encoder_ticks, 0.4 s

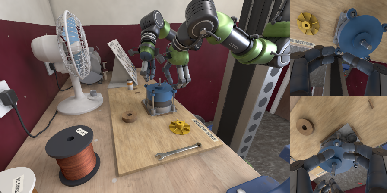R joints -25 13 99 21 -74 151, 541 40 128, 3 5 -100, -58 -82 -6, 15, tips 0 -17 130, 12 15 131, -12 16 131. L joints 1 2 113 46 -101 113, 474 136 129, 1 -10 -99, 16 -98 10, 15, tips 0 17 130, 12 -15 131, -12 -16 131. Torso joints 749. Base. Camera 721 562 322, -27 -86 -44, -95 32 -3
1763,2198,3174,2283,1209,3771,15,0,-17,130,12,15,131,-12,16,131,2060,2069,3330,2576,896,3339,15,0,17,130,12,-15,131,-12,-16,131,749,0,0,2048

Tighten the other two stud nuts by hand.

1800,2186,3205,2416,1090,3575,16,0,-17,130,12,15,131,-12,16,131,2075,2076,3338,2498,1007,3490,15,0,16,130,12,-15,131,-12,-15,131,749,0,0,2048
